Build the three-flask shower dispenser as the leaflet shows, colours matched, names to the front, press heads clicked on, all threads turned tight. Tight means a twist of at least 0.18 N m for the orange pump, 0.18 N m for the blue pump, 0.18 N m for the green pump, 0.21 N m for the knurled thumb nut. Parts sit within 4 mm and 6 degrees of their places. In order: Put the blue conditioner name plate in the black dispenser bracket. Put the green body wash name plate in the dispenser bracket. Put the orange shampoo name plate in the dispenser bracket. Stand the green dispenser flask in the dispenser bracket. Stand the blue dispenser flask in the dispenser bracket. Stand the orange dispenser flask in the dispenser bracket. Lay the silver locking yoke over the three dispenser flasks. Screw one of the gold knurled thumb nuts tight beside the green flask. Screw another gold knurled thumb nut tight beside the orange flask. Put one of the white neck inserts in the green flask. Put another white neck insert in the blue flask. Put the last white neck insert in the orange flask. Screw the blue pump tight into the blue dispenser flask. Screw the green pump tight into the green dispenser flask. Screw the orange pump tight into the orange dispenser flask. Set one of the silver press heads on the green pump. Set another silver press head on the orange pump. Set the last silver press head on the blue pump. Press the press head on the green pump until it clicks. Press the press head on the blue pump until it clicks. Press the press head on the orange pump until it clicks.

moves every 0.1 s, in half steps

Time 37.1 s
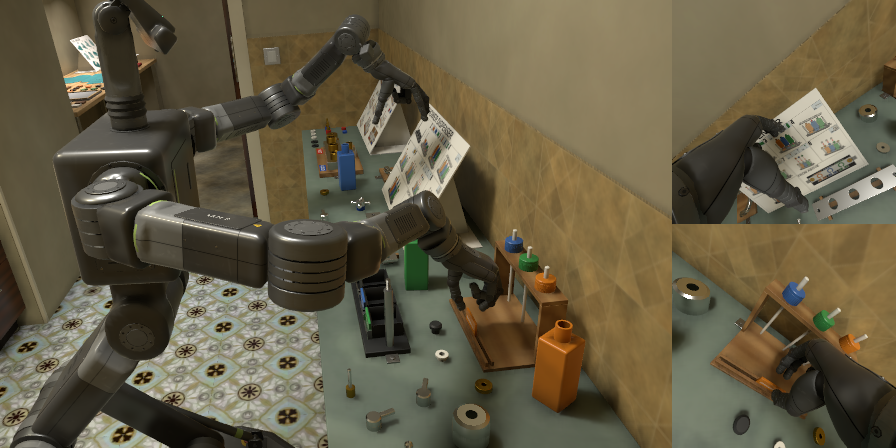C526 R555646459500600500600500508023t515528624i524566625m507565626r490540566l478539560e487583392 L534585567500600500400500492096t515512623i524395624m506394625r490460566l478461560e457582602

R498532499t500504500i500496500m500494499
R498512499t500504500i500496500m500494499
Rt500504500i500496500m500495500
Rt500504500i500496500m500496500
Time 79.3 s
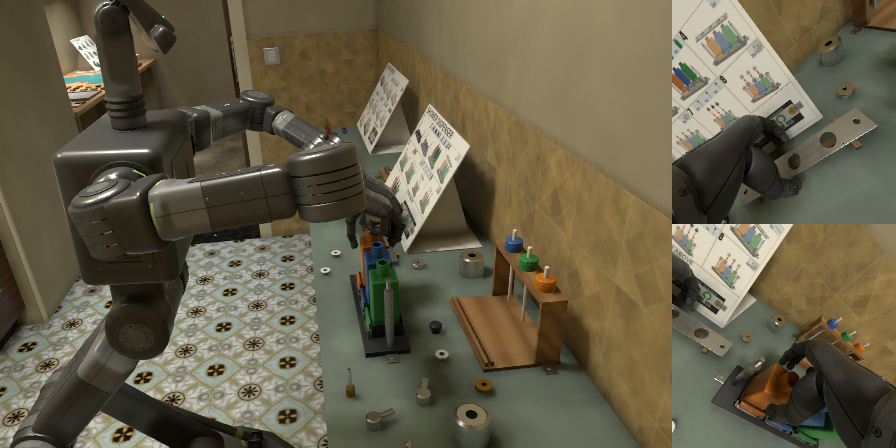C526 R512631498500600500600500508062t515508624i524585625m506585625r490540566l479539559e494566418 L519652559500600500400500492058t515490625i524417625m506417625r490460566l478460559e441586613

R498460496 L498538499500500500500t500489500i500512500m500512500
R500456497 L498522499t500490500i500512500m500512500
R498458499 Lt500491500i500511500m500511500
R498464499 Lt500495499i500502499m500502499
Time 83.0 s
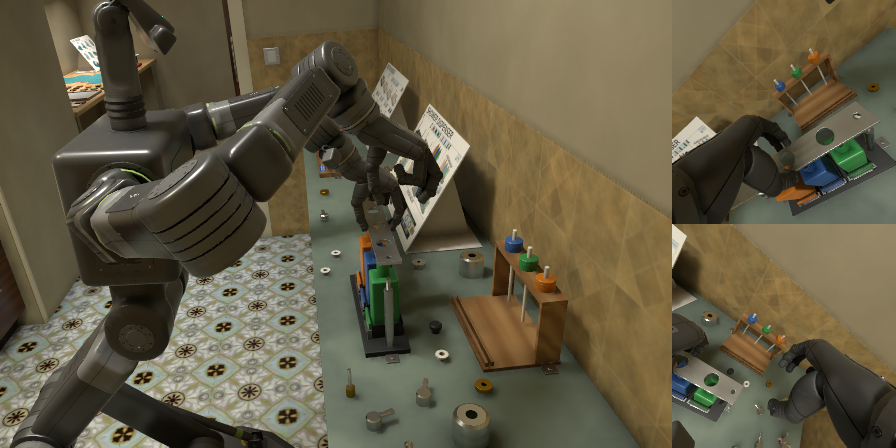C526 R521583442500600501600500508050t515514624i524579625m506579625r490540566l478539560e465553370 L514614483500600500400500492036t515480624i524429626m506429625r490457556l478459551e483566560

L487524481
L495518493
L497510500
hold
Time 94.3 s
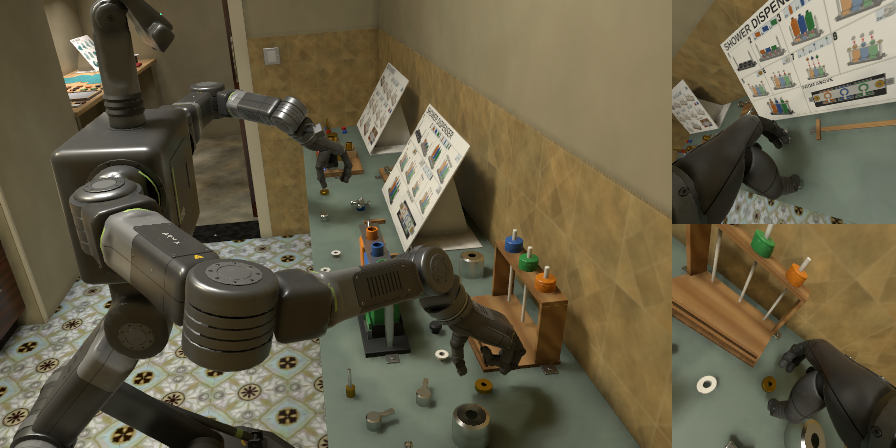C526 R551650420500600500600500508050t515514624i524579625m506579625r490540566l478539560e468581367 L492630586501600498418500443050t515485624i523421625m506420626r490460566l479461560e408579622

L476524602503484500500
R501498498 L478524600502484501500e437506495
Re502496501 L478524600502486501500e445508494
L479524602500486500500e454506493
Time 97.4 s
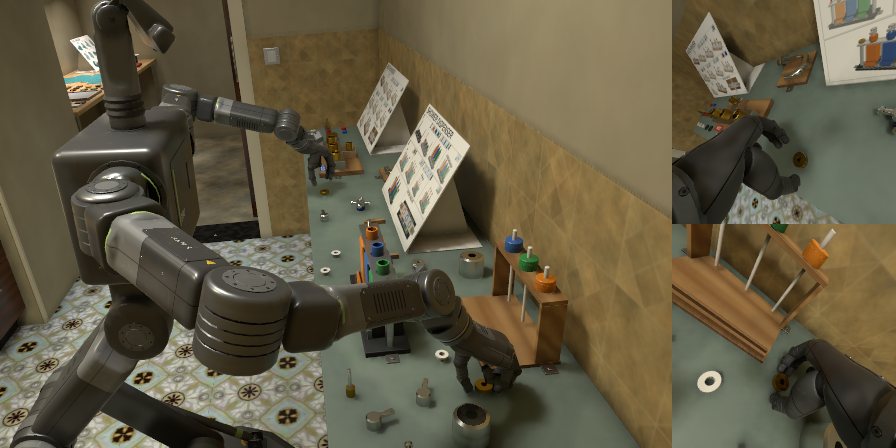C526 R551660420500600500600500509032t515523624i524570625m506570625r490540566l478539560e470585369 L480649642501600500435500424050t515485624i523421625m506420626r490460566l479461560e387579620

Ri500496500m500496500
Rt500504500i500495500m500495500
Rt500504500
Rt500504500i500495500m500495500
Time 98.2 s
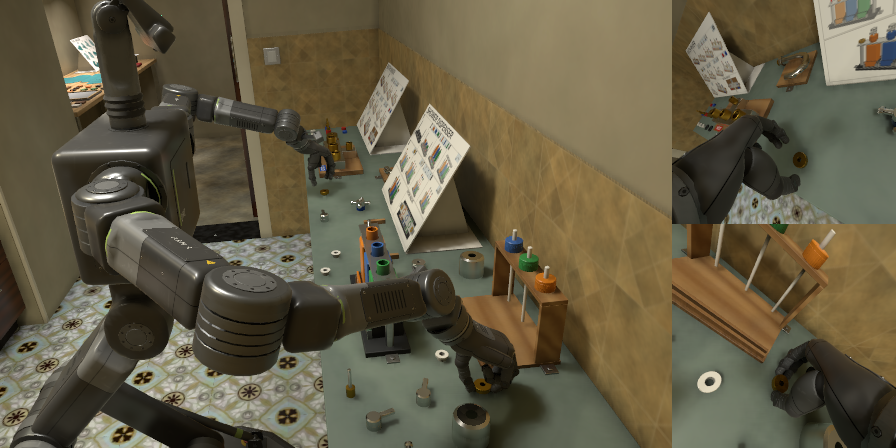C526 R552659420500600500600500509022t515526624i524563625m506564625r490540566l478539559e470585369 L480650642501600500435500424050t515485624i523421625m506420626r490460566l479461560e387579620

R500496497t501513497i499496499m500495498r500500497l501501497
R500482497i499494499m500494498r500500497
R500464500500498500500i499493498l501500498
R497444500500494500500t501512497r500500497l500500498
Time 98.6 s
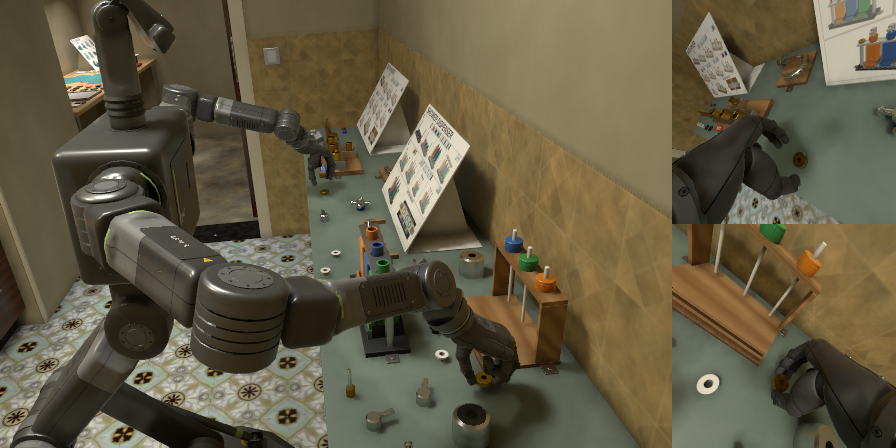C526 R552656420500600500600500510020t515528624i524563625m507564625r490540562l479540556e470584369 L480649642501600500435500424050t515485624i523421625m506420626r490460566l479461560e387579620

R493428502500488500500m499493498r500500497l500500498
R484418510500482500500l500500498
R475412521500478500500t501513496r500501497l500501498
R463416529500476500500t501515496i499493498m500493497l500501498
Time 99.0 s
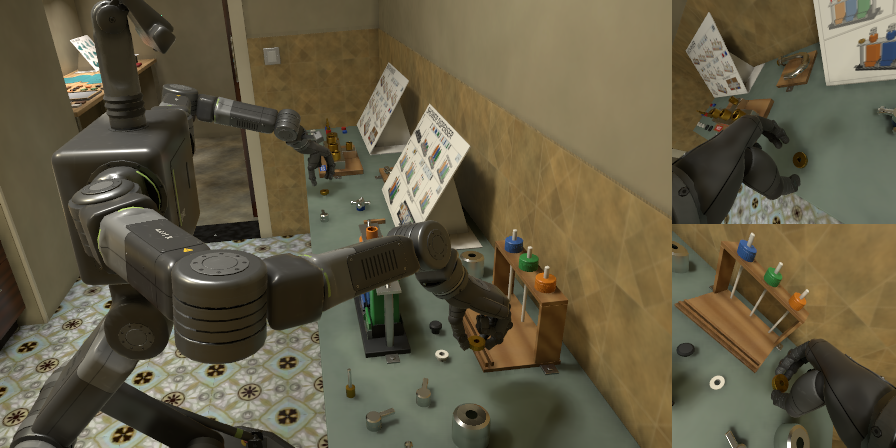C526 R548637424501600500597499524020t515528624i524563625m506563625r490541558l478540553e466578366 L480649642501600500435500424050t515485624i523421625m506420626r490460566l479461560e387579620

R453424536500476500500t501517495i498492497m500492496r500501498l500501498
R442436543500476503500r500501498l500501498e486470491
R436446551500476503500m500492497
R431456552500478500500i499492498r500501499
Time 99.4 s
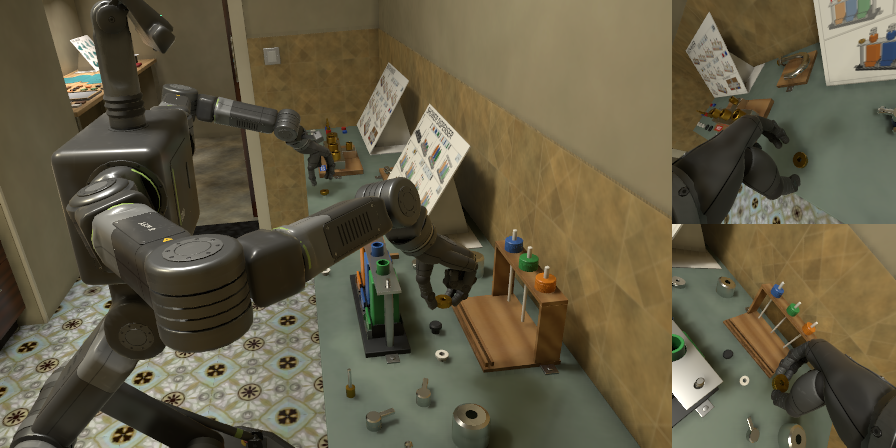C526 R535624434500600500591500541020t515528624i523563625m506563625r490542556l478542551e463572363 L480649642501600500435500424050t515485624i523421625m506420626r490460566l479461560e387579620

R429462556500478500500
R431466552502478501500
R438470550502480501500
R447484542500486503500
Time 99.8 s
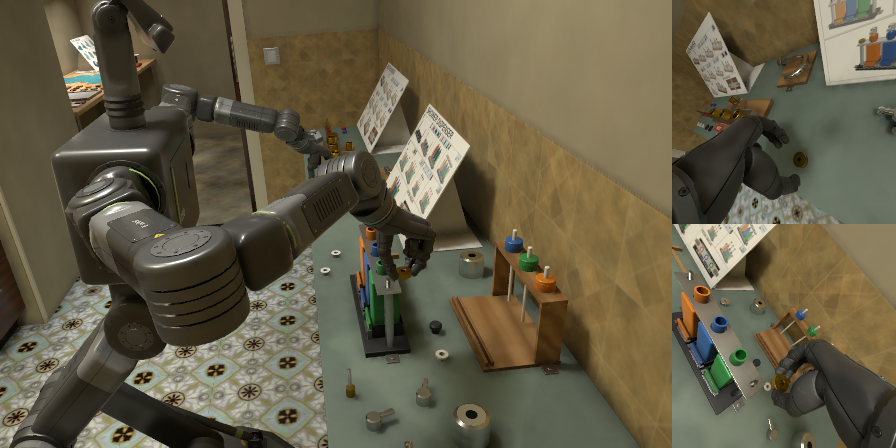C526 R522617444501600500585500553020t515528624i524563625m506563625r490542556l478542551e461569363 L480649642501600500435500424050t515485624i523421625m506420626r490460566l479461560e387579620

R458496533502490501500
R474506520500494500500
R488512508
R496510502
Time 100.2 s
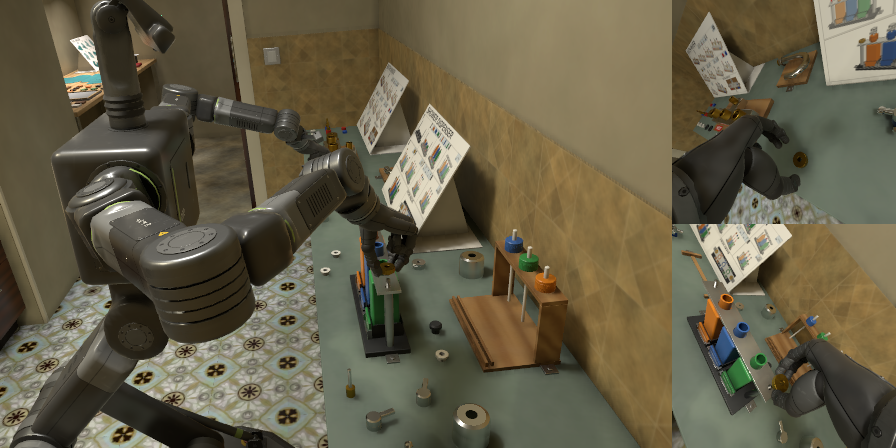C526 R515619450500600499582500557020t515528624i524563625m506563625r490542556l478542551e463569364 L480650642501600500435500424050t515485624i523421625m506420626r490460566l479461560e387579620

R500504497502500501500
hold
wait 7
Rt502516495r499501500
R501500498
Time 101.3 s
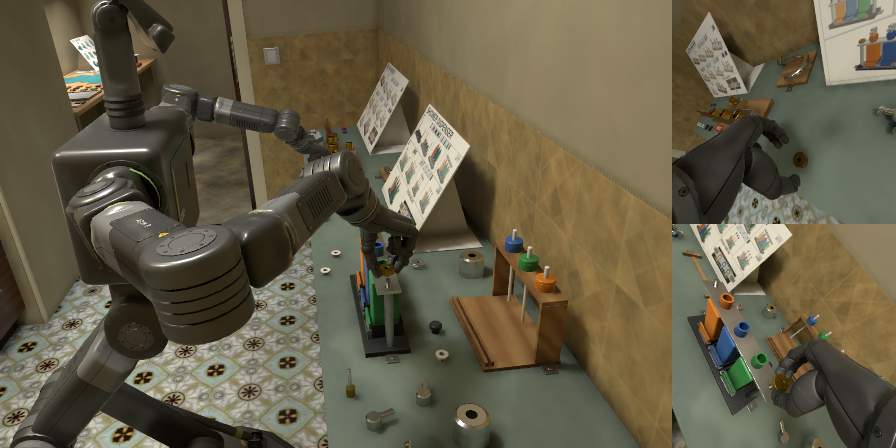C526 R515619450500600500582500557020t515528624i524563625m506563625r490542556l478542551e463570364 L480649642501600500435500424050t515485624i523421625m506420626r490460566l479461560e387579620

R501504498
R501510498500500497500
R501512498
R500510497
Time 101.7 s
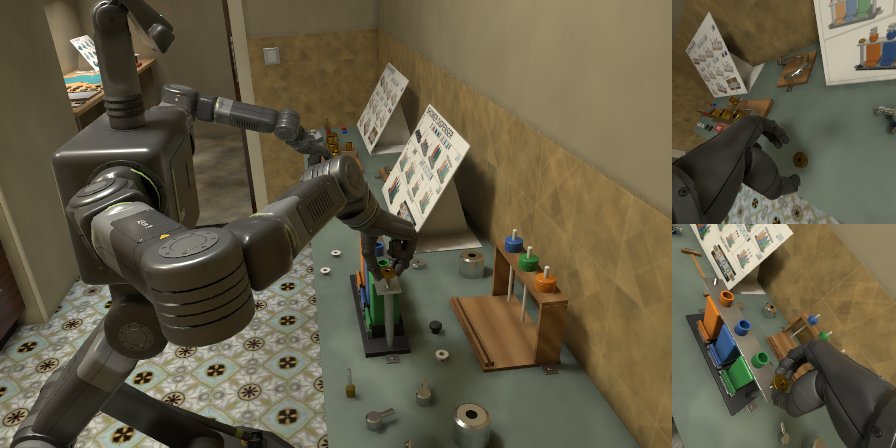C526 R516621450501600500582499557020t515528624i524563625m506563625r489543556l478542551e463571364 L480650642501600500435500424050t515485624i523421625m506420626r490460566l479461560e387579620

R500510497
R500510497
R500510497
R501510498
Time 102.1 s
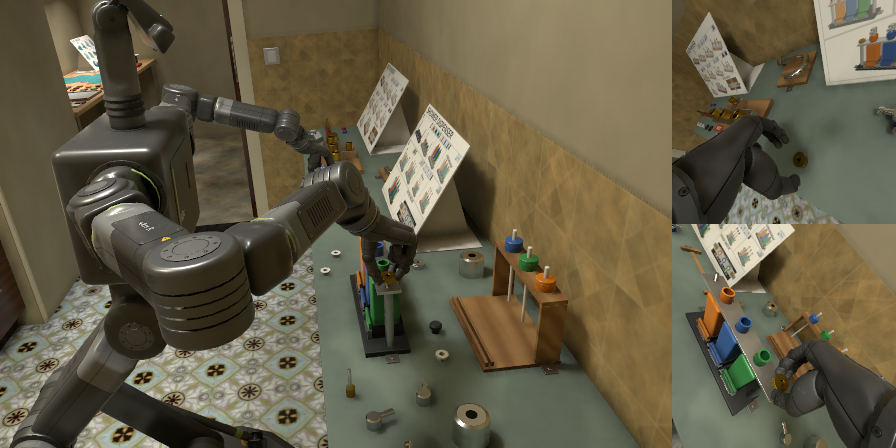C526 R516623450501600500582499557020t515528624i524563625m506564625r489543556l478542551e463571363 L480650642501600500435500424050t515485624i523421625m506420626r490460566l479461560e387579620

R500512500
R498510499
R500498497
hold
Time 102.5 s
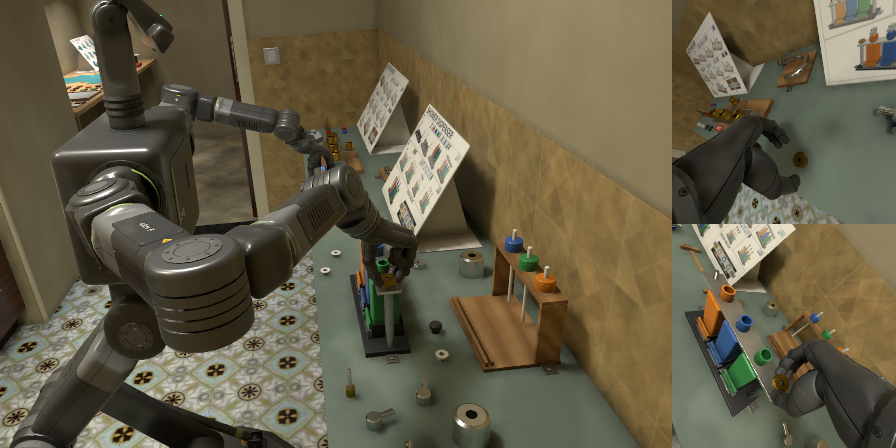C526 R516624450502600500582499557020t515528624i524563625m506563625r489543556l478542551e463572363 L480649642501600500435500424050t515485624i523421625m506420626r490460566l479461560e387579620

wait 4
Rt502514497
R498500499t501506499i499497499m500496499
Rt500499500i500501500m500501500
hold
Rt500499500i500502500m500502500
Rt500498500i500502500m500502500
Rt500496500i500504500m500504500
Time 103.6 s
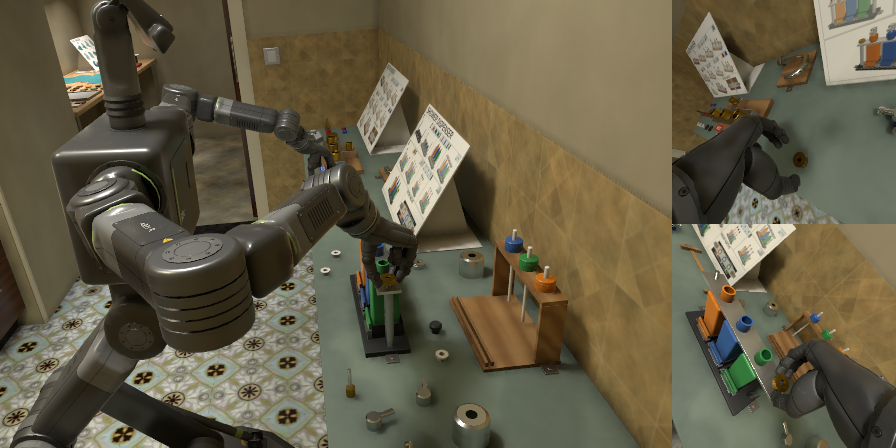C526 R516624450501600500582499557025t515526624i524565625m506566626r489543556l478542551e463572363 L480649642501600500435500424050t515485624i523421625m506420626r490460566l479461560e387579620

Rt500491500i500511500m500511500r500498503l501498504
Rr501497504l500499503
Rt500495500r500498506l501498506
Rm500502500l500500503
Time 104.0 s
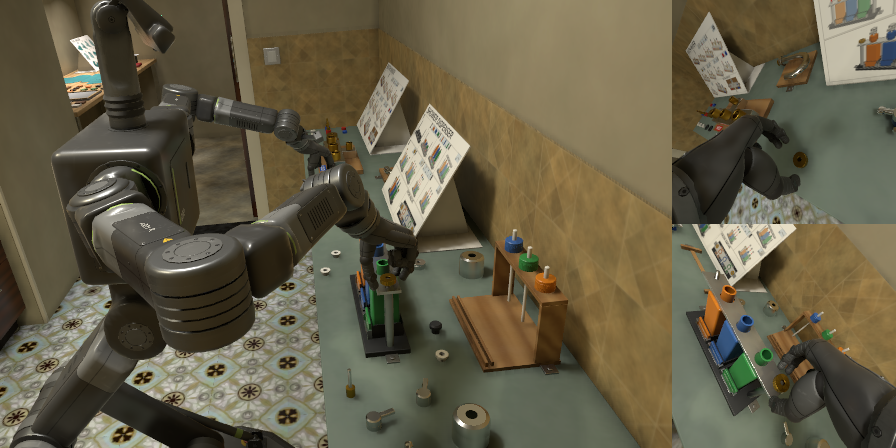C526 R515624450501600500582499557043t515518624i524576625m506576626r490540560l478540554e463572363 L480649642501600500435500424050t515485624i523421625m506420626r490460566l479461560e387579620

Rr500500503l500500503
Rr500500502l500500502
Rr500500502
Rr500500502
R507500501r500500502l501500501
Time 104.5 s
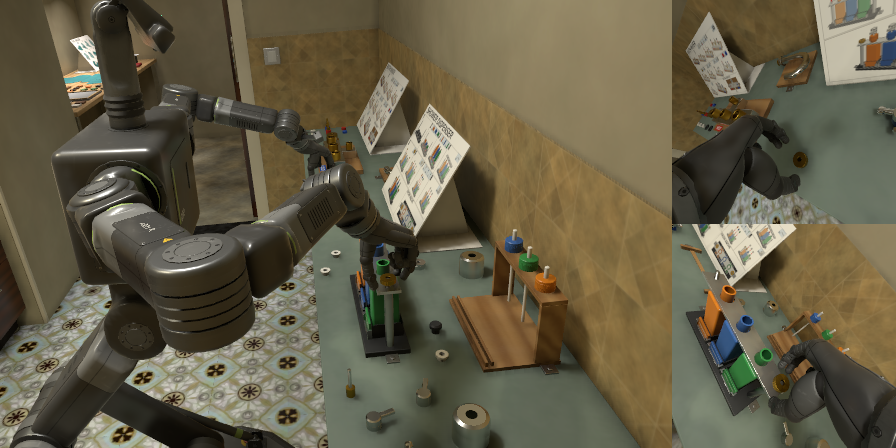C526 R515624450501600500582499557044t515517624i524576625m506577626r490540564l478540558e463572363 L480649642501600500435500424050t515485624i523421625m506420626r490460566l479461560e387579620

R513498506500500503500
R516498508
R520496511l500499501
R513498513
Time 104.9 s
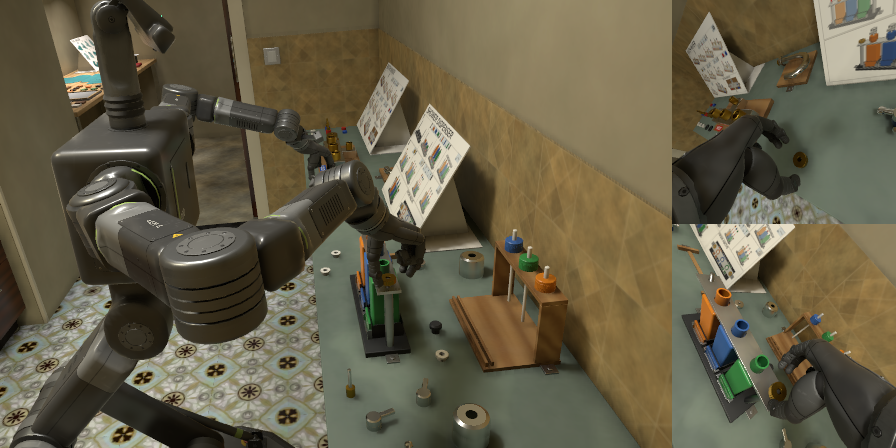C526 R518624452500600500582500557047t515514624i524576625m506577626r490540566l479539559e466572366 L480649642501600500435500424050t515485624i523421625m506420626r490460566l479461560e387579620

R506498515
R505498517t501507500
R510498519t502510500
R516498515t502512500
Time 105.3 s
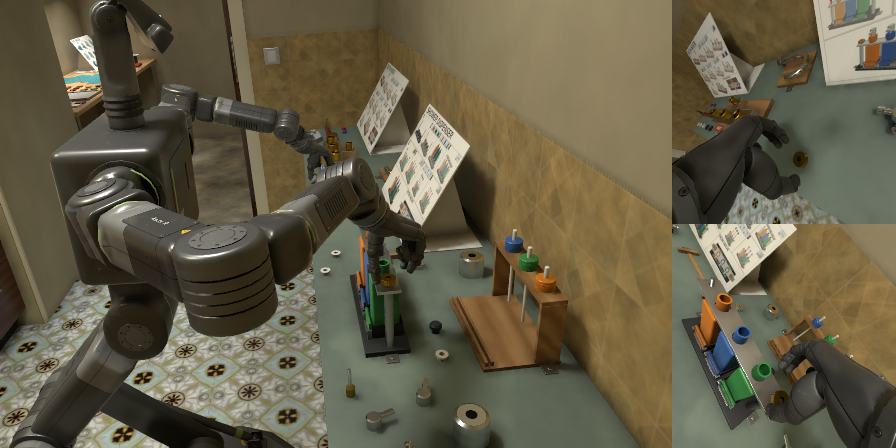C526 R519624456499600500582501557053t516508625i524576625m506577626r490540566l478539560e469571368 L480649642501600500435500424050t515485624i523421625m506420626r490460566l479461560e387579620

R522498511t500515500
R526500500t497517499
R528500491500500500500t494516498
R524500481t492512498
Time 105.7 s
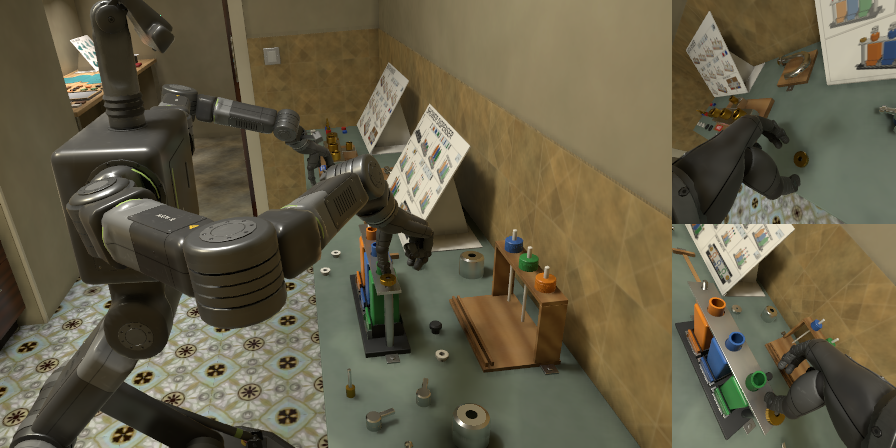C526 R523623457499600500582501557041t524520625i524576625m506577626r490540566l478539560e471571370 L480650643501600500435500424050t515485624i523421625m506420626r490460566l479461560e387579620

R520500472t488507498
R507502469t490500500
R493502474t494495500
R483498483t498493501
